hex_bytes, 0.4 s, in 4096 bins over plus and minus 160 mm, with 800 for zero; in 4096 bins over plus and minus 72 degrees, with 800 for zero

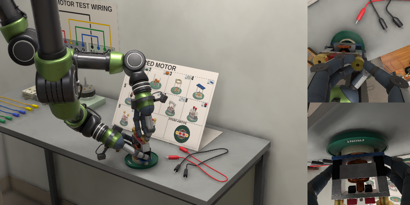R -78 809 1485, 73 59 34, -43 0 90, 83, tips 0 -51 145, 12 49 146, -12 50 146. L -55 734 1453, -1 100 0, 40 1 -91, 16, tips 0 17 145, 12 -16 146, -12 -16 146. Base. Camera 855, -1 39 92, 100 4 0

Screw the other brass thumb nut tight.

80080080080080080074F8008008008008008008008008007E17F07FE804803D53FE3800800800800800800800800800800800800
